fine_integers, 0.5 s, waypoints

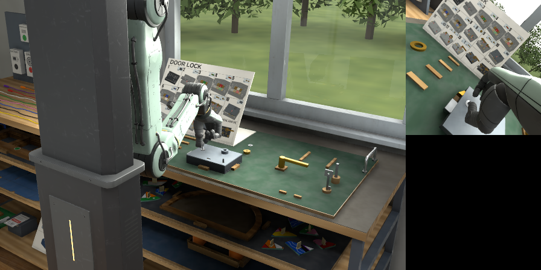R 540 108 62, 0 1 -100, 99 13 0, 6, tips 23 38 129, 24 75 131, 8 52 89, -13 49 80. Base. Camera -800 -758 735, 78 51 -37, 55 -83 1
53991,10811,6174,-20639,-23557,-103,627,2251,3813,12903,2400,7491,13099,789,5209,8923,-1330,4861,7952,0,0,0

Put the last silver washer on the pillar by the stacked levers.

70834,2184,5029,-20678,-23655,-22,893,2251,3614,12903,2399,7687,13098,784,5216,8942,-1329,4864,7929,-3,0,-1
